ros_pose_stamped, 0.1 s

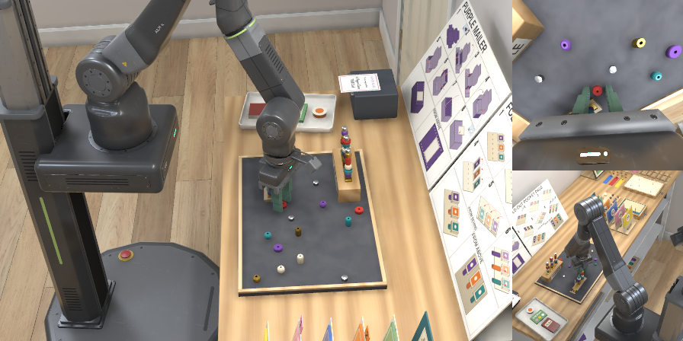R 455 -171 25, 0 0 -100, -42 -91 0, 29. Camera 597 -1517 1244, -11 76 -64, 99 9 -6
pose: {position: {x: 0.4546, y: -0.1712, z: 0.0250}, orientation: {x: -0.976, y: 0.218, z: 0.000, w: 0.001}}
gripper: {position: 0.0293}

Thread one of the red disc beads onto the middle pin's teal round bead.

pose: {position: {x: 0.4548, y: -0.1712, z: 0.0250}, orientation: {x: -0.977, y: 0.215, z: 0.001, w: 0.001}}
gripper: {position: 0.0003}
